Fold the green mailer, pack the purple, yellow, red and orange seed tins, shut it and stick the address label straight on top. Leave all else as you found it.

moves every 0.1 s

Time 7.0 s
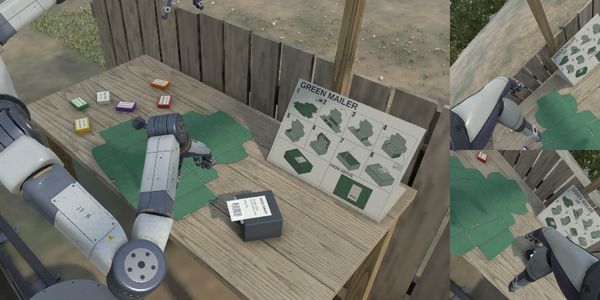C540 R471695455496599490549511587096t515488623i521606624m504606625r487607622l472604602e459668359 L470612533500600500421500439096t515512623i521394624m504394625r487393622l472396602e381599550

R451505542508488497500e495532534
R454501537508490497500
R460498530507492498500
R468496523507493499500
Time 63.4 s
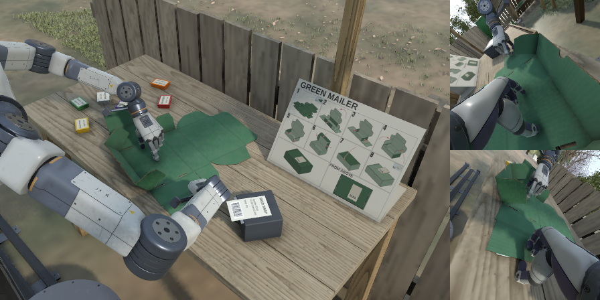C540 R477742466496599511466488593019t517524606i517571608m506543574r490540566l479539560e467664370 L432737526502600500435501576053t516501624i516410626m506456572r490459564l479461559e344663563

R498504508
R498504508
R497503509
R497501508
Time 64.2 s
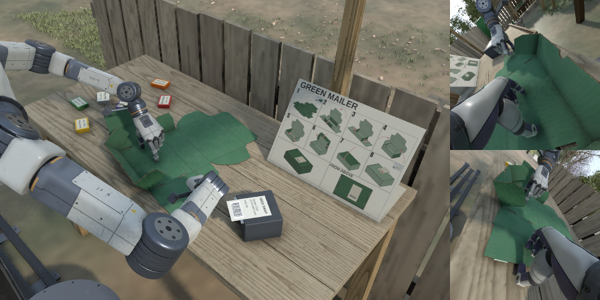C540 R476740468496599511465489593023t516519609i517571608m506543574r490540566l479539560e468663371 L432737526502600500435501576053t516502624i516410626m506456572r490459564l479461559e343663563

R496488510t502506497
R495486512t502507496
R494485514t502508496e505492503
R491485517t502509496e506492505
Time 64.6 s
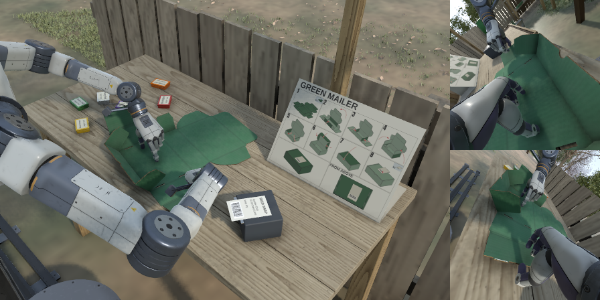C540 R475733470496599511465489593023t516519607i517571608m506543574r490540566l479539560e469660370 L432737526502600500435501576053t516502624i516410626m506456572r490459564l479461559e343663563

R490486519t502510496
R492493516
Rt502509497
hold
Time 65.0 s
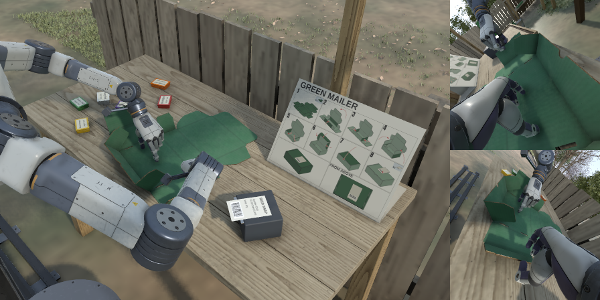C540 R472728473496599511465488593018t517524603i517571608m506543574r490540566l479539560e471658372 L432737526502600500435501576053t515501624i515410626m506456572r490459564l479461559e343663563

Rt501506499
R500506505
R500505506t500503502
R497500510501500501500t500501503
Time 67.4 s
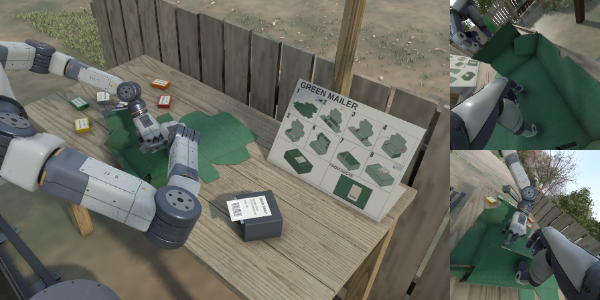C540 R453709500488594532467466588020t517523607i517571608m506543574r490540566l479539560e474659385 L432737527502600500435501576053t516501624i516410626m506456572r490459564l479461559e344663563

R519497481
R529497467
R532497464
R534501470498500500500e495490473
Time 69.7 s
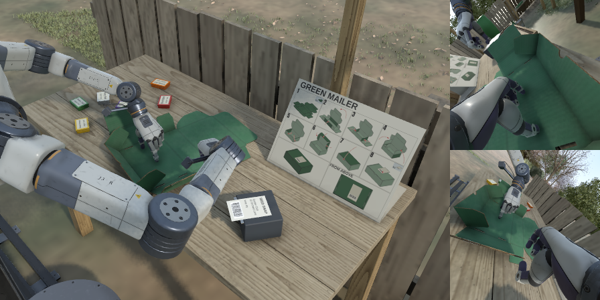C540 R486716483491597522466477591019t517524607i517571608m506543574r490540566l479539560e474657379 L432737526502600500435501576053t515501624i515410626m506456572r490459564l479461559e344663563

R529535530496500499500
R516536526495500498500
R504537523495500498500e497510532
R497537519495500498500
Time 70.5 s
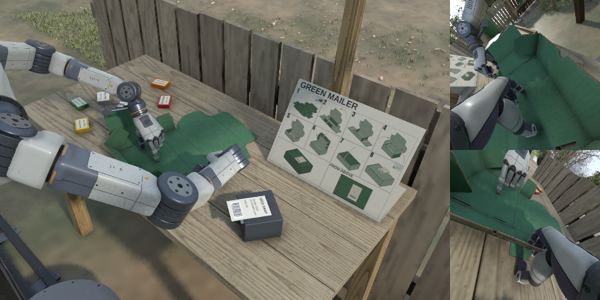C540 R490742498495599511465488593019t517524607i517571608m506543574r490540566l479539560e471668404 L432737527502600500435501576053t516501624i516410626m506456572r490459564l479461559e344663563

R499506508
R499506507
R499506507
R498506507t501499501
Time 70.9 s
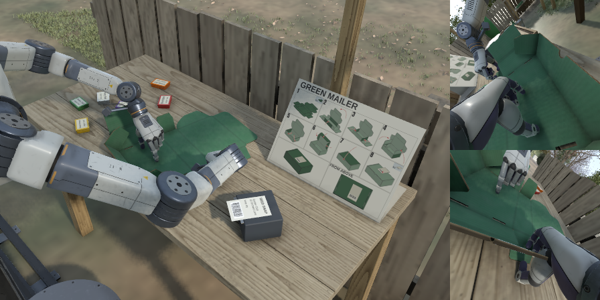C540 R489742500496599511465488593019t516524606i517571608m506543574r490540566l479539560e470669406 L432737526502600500435501576053t516501624i516410626m506456572r490459564l479461559e344663563

R498505508
R498503508
R498500508500500501500
R498497507t501502500
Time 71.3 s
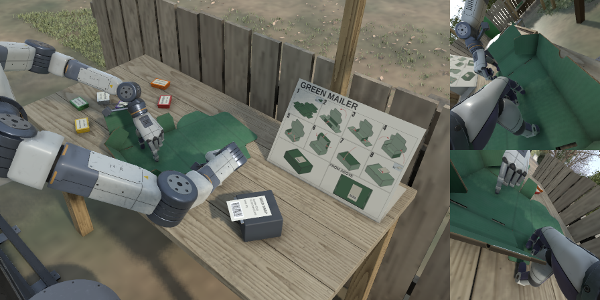C540 R489741500496599511465488593021t516521608i517571608m506543574r490540566l479539560e470668406 L432737526502600500435501576053t516502624i516410626m506456572r490459564l479461559e343663563

R497493508
R497490508t502504498
R496489509t502505497
R495488510t503506497e505490500
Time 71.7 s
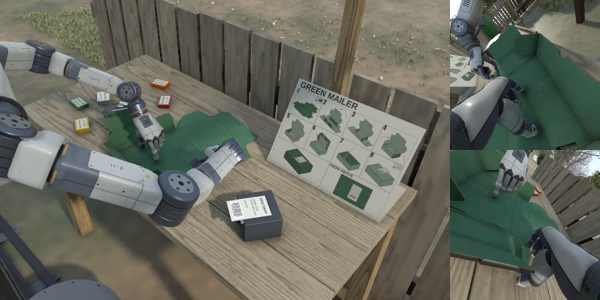C540 R488737501496599511465488593023t515519608i517571608m506543574r490540566l479539560e472666405 L432737526502600500435501576053t516502624i516410626m506456572r490459564l479461559e343663563

R494487512t503507497
R492486515t503508497
R490487518t503508497
R487487521t503509497
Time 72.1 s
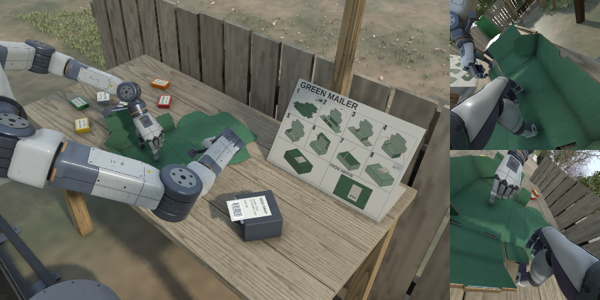C540 R486730504496599511466488593021t517521605i517571608m506543574r490540566l479539560e474662405 L432737526502600500435501576053t516502624i515410626m506456572r490459564l479461559e343663562

R485490524
R484496526501500501500t502507499
R484501526502500502500t502505501
R484505526505500503500t501501502
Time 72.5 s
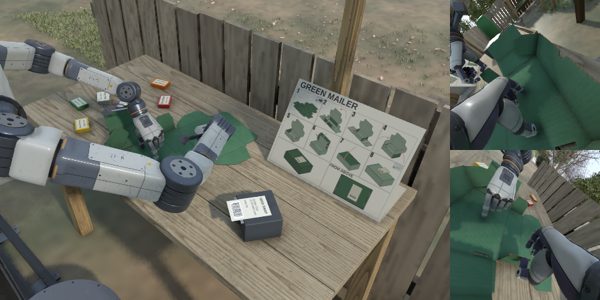C540 R479724513495599513465486593012t518530602i517571608m506543574r490540566l479539560e474661410 L432737526502600500435501576053t515501624i515410626m506456572r490459564l479461559e344663563

R484508527507500503500t501497504
R485510526508500504500t500496503e491513512
R486513524508500504500t499496503
R488519521508500503500t499496502
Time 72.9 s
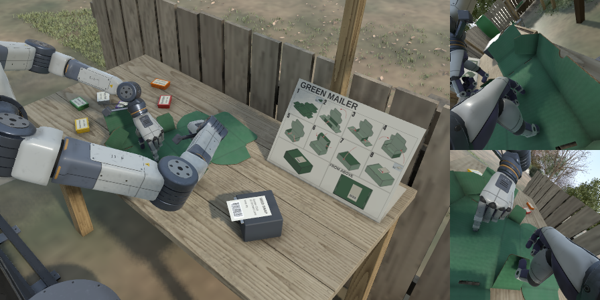C540 R472727523490597524466474590016t519526606i517571608m506543574r490540566l479539560e470667415 L432737527502600500435501576053t516501624i516410626m506456572r490459564l479461559e344663563

R490524519507500503500t499496501
R494527515505501502500t499497501
R498525510t499498500
R508508503t499499500
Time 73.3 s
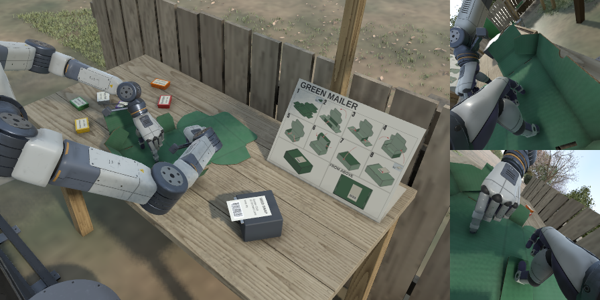C540 R468736529488594531467466588019t517523607i517571608m506543574r490540566l479539560e463675420 L432737527502600500435501576053t516501624i516410626m506456572r490459564l479461559e344663563

R518490497498500500500
R525483491494499498500t499500500
R524485487491498497500
R521491484489497496500
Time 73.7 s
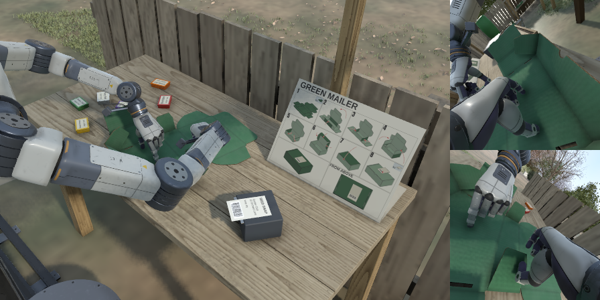C540 R476730525491596525465474590020t516522607i517571608m506543574r490540566l479539560e468669418 L432737526502600500435501576053t516501624i516410626m506456572r490459564l479461559e344663563

R517497483488496496500t500501500e513478498
R516499482488495496500
R514500484489495496500
R510502490493497498500
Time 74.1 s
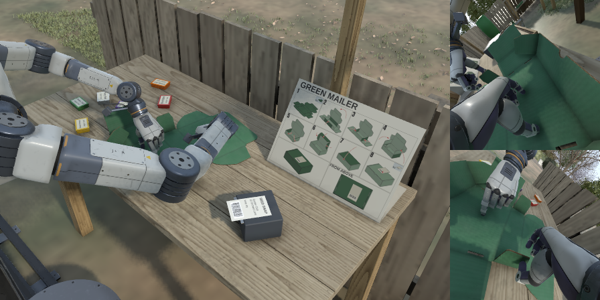C540 R482728515496600508458491590019t516523607i517571608m506543574r490540566l479539560e472661417 L432737527502600500435501576053t516501624i516410626m506456572r490459564l479461559e344663563

hold
hold
hold
hold
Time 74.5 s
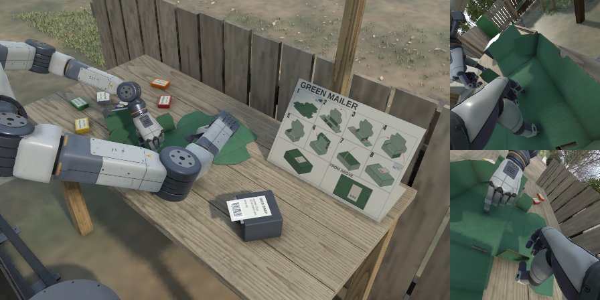C540 R482728514497600506458493590019t517523607i517571608m506543574r490540566l479539560e472661417 L432737527502600500435501576053t516501624i516410626m506456572r490459564l479461559e344663563

hold
R502504503
hold
R502504503
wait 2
Rt501505500i501495500
hold
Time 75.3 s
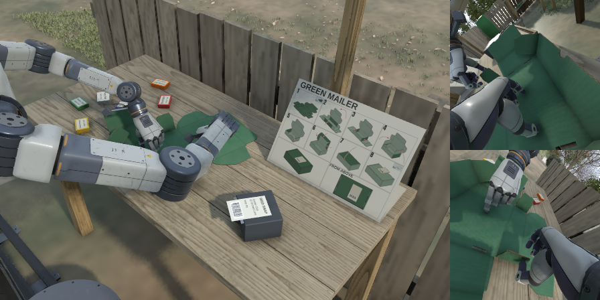C540 R482728514497600506458493590018t517524607i517570608m506543574r490540566l479539560e472661417 L432737527502600500435501576053t516501624i516410626m506456572r490459564l479461559e344663563

Ri501495500
Rt500502499i500495500
Ri500495500
Rt500502500i500495500
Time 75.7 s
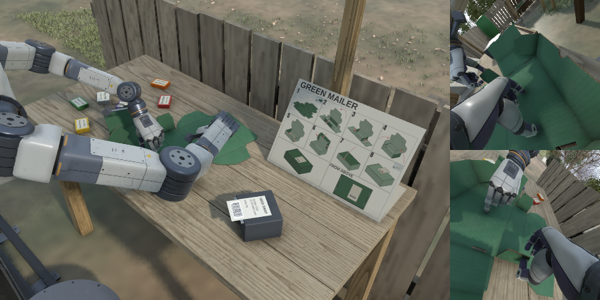C540 R482728514497600507458493590010t517528606i518563608m506543574r490540566l479539560e472661417 L432737527502600500435501576053t516501624i516410626m506456572r490459564l479461559e344663563

Rt500503500i500495500
Rt500504500i500495500
Rt501504500i501495500
Rt501504500i501495500
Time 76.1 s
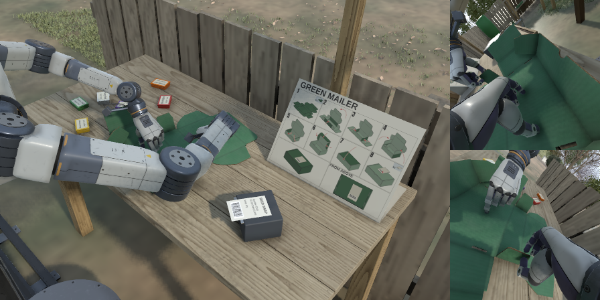C540 R482728514497600507458493590004t517532607i518557608m506543574r490540566l479539560e472661417 L432737527502600500435501576053t516501624i516410626m506456572r490459564l479461559e344663563

Rt500504500i501495500
Ri501495500
Rt500503500
Rt500501498i500497498
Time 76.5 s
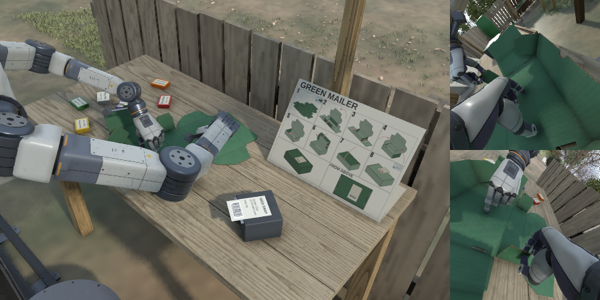C540 R482728514497600507458493590000t518536607i520552609m506543574r490540566l479539560e472661417 L432737527502600500435501576053t516501624i516410626m506456572r490459564l479461559e344663563

Rt501511493i502489492m500500498r500500498l500500498
Rt503519487i504482485m500500497r500500497l501500497
Rt503523485i505480483m500500497
Rm500500497r500500497l501501497
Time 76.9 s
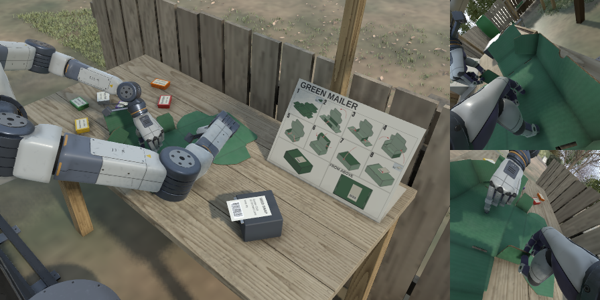C540 R482728514497600507457493590000t517537606i519551608m506543572r490540564l479539557e472661417 L432737527502600500435501576053t516501624i516410626m506456572r490459564l479461559e344663563

R503503503499500500500t504524484i506478482m500500497r500500497
Ri506478481m500500497l500500498
Rm500500497r500500497l500500498
R502503501500500500500
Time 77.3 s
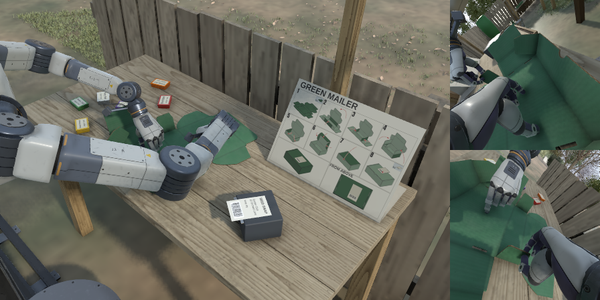C540 R482728514497600506457493590000t517537607i519551608m507544568r490540561l479540555e472661418 L432737527502600500435501576053t516501624i516410626m506456572r490459564l479461559e344663563

R494497495502500497500t504524483i506478480m500500497r500501497l500501498
R484492489503499493500
R477493484504498492500m500500497r500501498l500501498
R474496482504498492500e509489468
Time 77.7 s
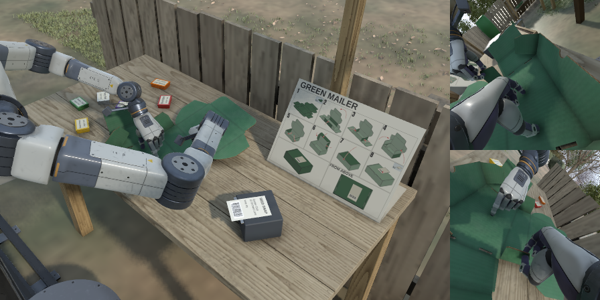C540 R477724511506599511455493589000t516538607i519551608m507544565r490541558l479541553e475659408 L432737527502600500435501576053t516501624i516410626m506456572r490459564l479461559e344663563

R473502481503499492500e506492471
R473508482504499492500t506523482m500501499r499501499l500501499e502498474
R475515482504498493500
R477519483503498493500
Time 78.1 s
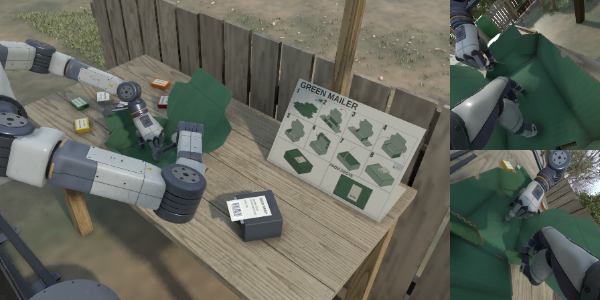C540 R466724503518597518452492587000t516538606i519551608m507544563r490542557l478542551e476657397 L432737527502600500435501576053t516501624i516410626m506456572r490459564l479461559e344663563

R481522486503498494500m500501499r500501499
R485523490503498495500
R492517494501499497500
hold
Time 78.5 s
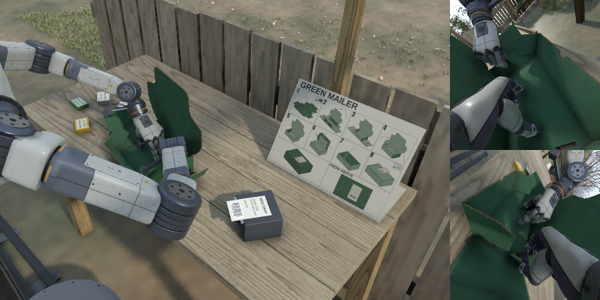C540 R459730498526594524449492586000t516538606i519551609m507545563r490542556l478542551e474661391 L432737526502600500435501576053t516501624i516410626m506456572r490459564l479461559e344663563

hold
hold
R501508502
R501510502
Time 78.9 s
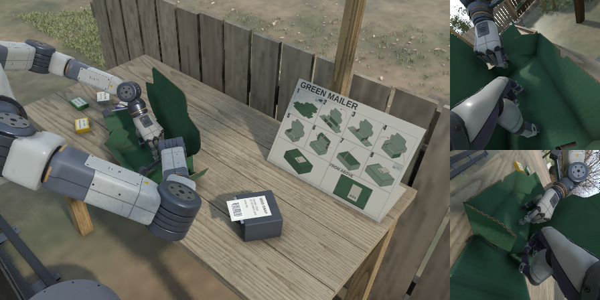C540 R459730498526594524449492586000t516538606i519551609m507545562r490542556l478542551e474662391 L432737526502600500435501576053t516501624i516410626m506456572r490459564l479461559e344663563

R502512501
R502512501
R502512501
R503513502
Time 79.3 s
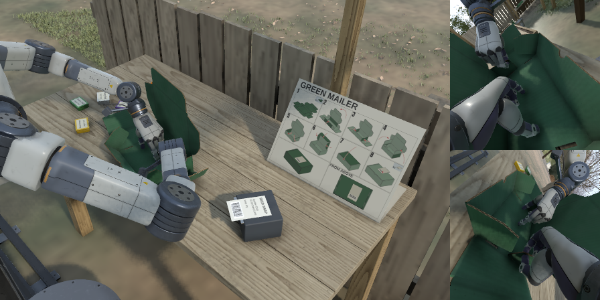C540 R459731498526594524449492586000t517538606i519551608m507545562r490542556l478542551e474662391 L432737526501600500435501576055t516501624i514407626m506456572r490459564l479461559e344663562

R503512502
Rt505522485
hold
hold
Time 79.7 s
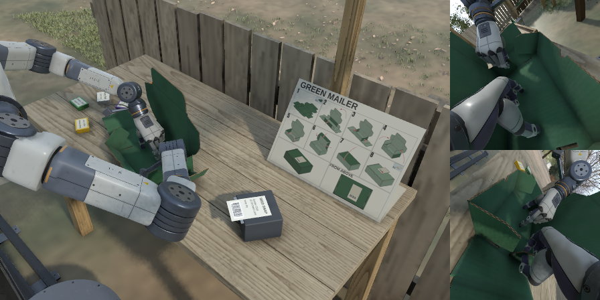C540 R459732498526594524449492586000t517538606i519551608m507545562r490542556l478542551e473662391 L433738526501600501435500576057t517502624i513403625m506456572r490459564l479461559e344663563

hold
R502510502
R502511502 L494525503
R502512501
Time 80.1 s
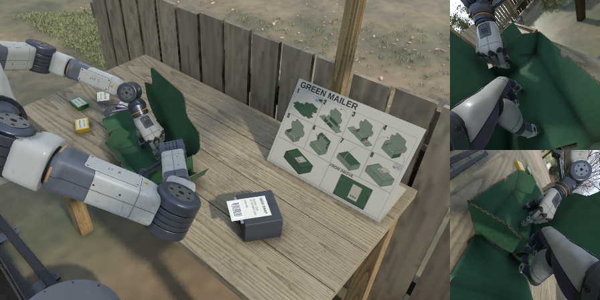C540 R459732498526594524449492586000t517538605i519551608m507545562r490542556l478542551e473663392 L433738526501600501435500576057t516502624i513403625m506456572r490459564l479461559e344663562

R503513501
hold
R503513501
R503513501
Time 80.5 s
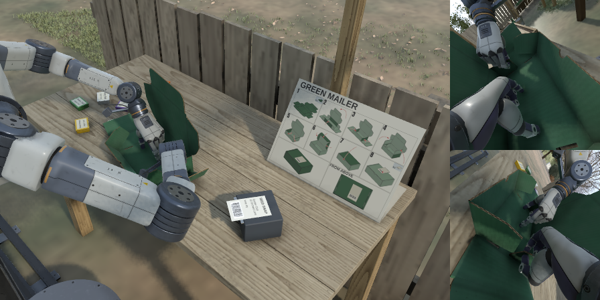C540 R459732498526593524449492586000t517537605i519551608m507545562r490542556l478542551e473663392 L432738526501600501435500576057t516502624i513403625m506456572r490459564l479461559e344663562

Rt504523484
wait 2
R503513501 L495506504
L495487504
L499468503m500500501
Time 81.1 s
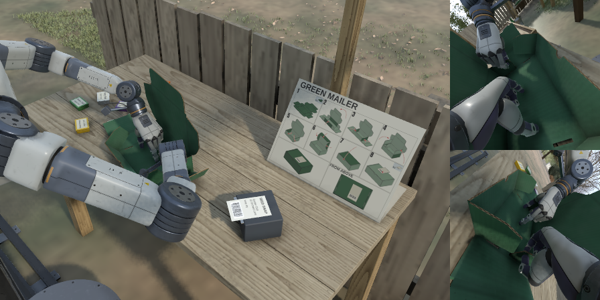C540 R459732499525594524449492586000t517537605i519551608m507545562r490542556l478542551e473663391 L431736527500600501435499576053t515500624i514406625m506456572r490459564l479461559e343662564

L500456502500501501500t500501500i501500500m500500502r500500501l500500501
L494458504506503506500
L487465508512505511500
L481473511516506515500r500501501
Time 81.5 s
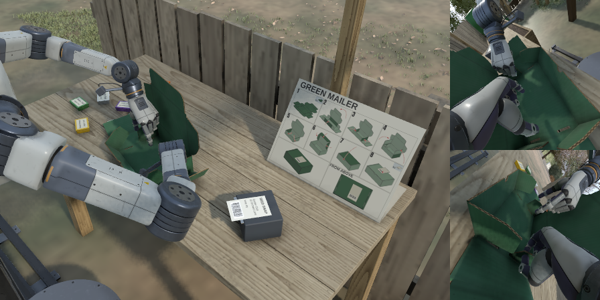C540 R459732499526594524449492586000t517537605i519551608m507545562r490542556l478542551e473663391 L427718529493599510439488578054t515500624i515406626m506456574r490459565l478461559e342651568

L479479512517506516500
L487488508512504511500
hold
L501502501
